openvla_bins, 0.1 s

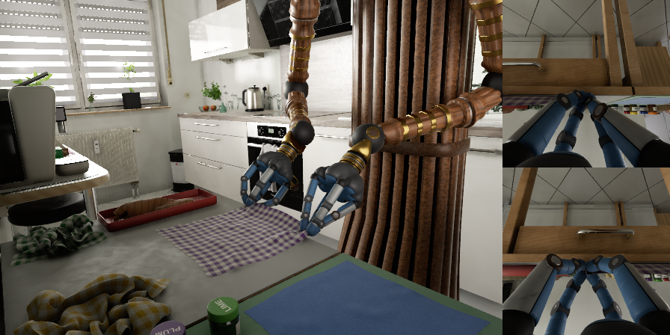R -3 105 1008, -58 76 -30, 2 -35 -94, 8, tips 0 -15 176, 13 0 174, -1 13 174, -11 0 173. L 144 140 813, -58 76 -30, 82 55 -17, 0, tips 0 7 182, 12 1 182, 1 -12 184, -13 2 182. Base. Camera 1100, -5 -97 -22

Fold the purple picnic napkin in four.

127 125 127 129 128 127 0 128 128 128 128 128 128 128 128 128 128 128 128 127 125 126 129 128 126 0 128 128 128 128 128 128 128 128 128 128 128 128 128 128 128
